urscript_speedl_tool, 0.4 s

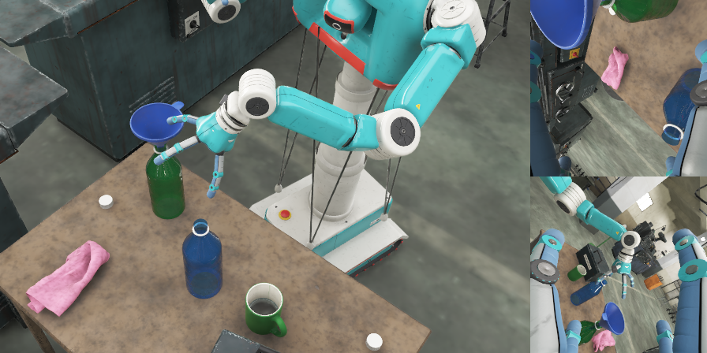R -46 665 1149, 32 7 -94, -93 -15 -33, 126, tips 0 -73 123, 72 0 123, 0 72 123, -72 0 123. L -112 846 755, -61 79 -5, 61 51 61, 126, tips 0 87 114, 87 0 114, 0 -87 114, -87 0 114. Camera 1167, 4 76 64, 100 -5 0

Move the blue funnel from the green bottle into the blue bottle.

speedl(in_tool([0.000, 0.000, 0.000, 0.00, 0.00, 0.00]), a=5) # right
rq_move(0) # right
set_thumb([0.000, 0.000, 0.000]) # right
set_index([0.000, 0.000, 0.000]) # right
set_middle([0.000, 0.000, 0.000]) # right
set_ring([0.000, 0.000, 0.000]) # right
speedl(in_tool([0.218, 0.021, 0.020, -0.37, -0.20, 0.17]), a=5) # left
rq_move(0) # left
set_thumb([0.000, 0.000, 0.000]) # left
set_index([0.000, 0.000, 0.000]) # left
set_middle([0.000, 0.000, 0.000]) # left
set_ring([0.000, 0.000, 0.000]) # left
